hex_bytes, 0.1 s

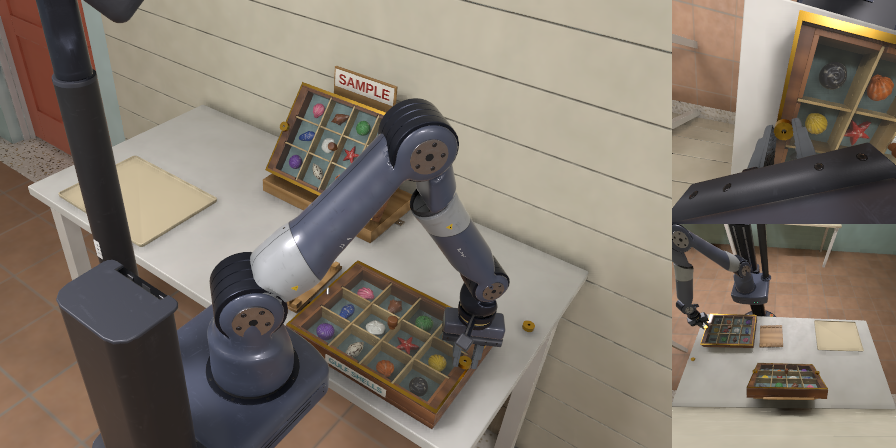R 290 971 831, 0 100 0, -99 0 14, 25. Base. Camera 1840, 2 61 79, 100 -3 0

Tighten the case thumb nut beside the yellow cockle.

7FF80180E806806A93DAF800800800
